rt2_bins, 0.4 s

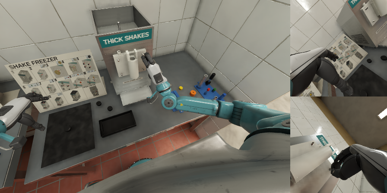R 542 -179 1024, 100 0 0, 0 26 96, 22, tips 16 27 124, 24 63 126, 6 64 125. L 448 279 968, 31 -5 -95, -94 16 -31, 96, tips 15 12 123, 21 -106 124, 4 -106 125. Base. Camera 138 -25 1344, 53 -20 -82, -35 -94 0

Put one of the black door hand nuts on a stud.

0 132 128 129 128 128 128 236 127 128 128 128 127 127 128 128 128 128 128 128 128 128 128 0 128 128 128 128 128 128 128 128 128 128 128 128
